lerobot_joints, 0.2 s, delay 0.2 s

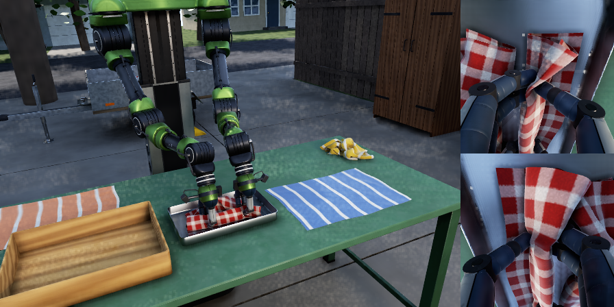R joints -16 32 60 -10 -62 -161, 672 -61 24, -14 0 -99, -99 0 14, 9, tips 0 -14 145, 12 12 146, -12 12 146. L joints -15 32 62 -9 -62 -163, 676 70 31, -14 0 -99, 99 0 -14, 0, tips 0 4 142, 12 -8 145, -12 -9 145. Torso joints 638. Base. Camera 1608 -337 673, -86 34 -39, 38 92 -5
{"right_j1.pos": -16.3, "right_j2.pos": 31.8, "right_j3.pos": 60.5, "right_j4.pos": -10.0, "right_j5.pos": -61.6, "right_j6.pos": -161.2, "right_grip.pos": 7, "right_thumb_x.pos": 0.0, "right_thumb_y.pos": -13.6, "right_thumb_z.pos": 144.6, "right_index_x.pos": 11.5, "right_index_y.pos": 12.5, "right_index_z.pos": 145.9, "right_middle_x.pos": -11.5, "right_middle_y.pos": 11.7, "right_middle_z.pos": 145.5, "left_j1.pos": -15.3, "left_j2.pos": 31.8, "left_j3.pos": 61.6, "left_j4.pos": -9.0, "left_j5.pos": -62.3, "left_j6.pos": -163.0, "left_grip.pos": 0, "left_thumb_x.pos": 0.0, "left_thumb_y.pos": 4.5, "left_thumb_z.pos": 141.8, "left_index_x.pos": 11.5, "left_index_y.pos": -8.3, "left_index_z.pos": 145.3, "left_middle_x.pos": -11.5, "left_middle_y.pos": -9.1, "left_middle_z.pos": 145.2, "t1.pos": 637.5, "forward.pos": 0.0, "left.pos": 0.0, "turn_left.pos": 0.0}

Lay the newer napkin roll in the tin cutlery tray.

{"right_j1.pos": -16.5, "right_j2.pos": 30.5, "right_j3.pos": 62.6, "right_j4.pos": -10.5, "right_j5.pos": -61.2, "right_j6.pos": -160.9, "right_grip.pos": 0, "right_thumb_x.pos": 0.0, "right_thumb_y.pos": -11.7, "right_thumb_z.pos": 143.7, "right_index_x.pos": 11.5, "right_index_y.pos": 11.6, "right_index_z.pos": 145.0, "right_middle_x.pos": -11.5, "right_middle_y.pos": 12.7, "right_middle_z.pos": 145.5, "left_j1.pos": -15.5, "left_j2.pos": 30.3, "left_j3.pos": 63.8, "left_j4.pos": -9.6, "left_j5.pos": -61.6, "left_j6.pos": -162.6, "left_grip.pos": 8, "left_thumb_x.pos": 0.0, "left_thumb_y.pos": 13.4, "left_thumb_z.pos": 146.0, "left_index_x.pos": 11.5, "left_index_y.pos": -13.0, "left_index_z.pos": 146.9, "left_middle_x.pos": -11.5, "left_middle_y.pos": -12.4, "left_middle_z.pos": 146.5, "t1.pos": 637.4, "forward.pos": 0.2, "left.pos": 0.1, "turn_left.pos": 0.0}
